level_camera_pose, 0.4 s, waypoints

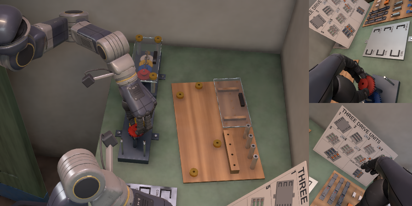R 4 861 395, 0 100 0, 100 0 -9, 96, tips 15 -12 123, 21 106 124, 4 106 125, -13 107 122, -28 104 102. L -38 1047 784, 0 100 -3, -64 2 77, 18, tips 15 -30 124, 24 -64 125, 6 -62 125, -10 -42 56, -22 -42 51. Base. Camera 1166, 1 77 64, 100 -1 0
R501715349500600500600500491096t500500500i500500500m500500500r500500500l500500500 L490762446500600497436502577018t500500500i500500500m500500500r500500500l500500500 B500500500

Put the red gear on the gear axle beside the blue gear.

L489764446499600497436502577004t501491497i499505498m500504499
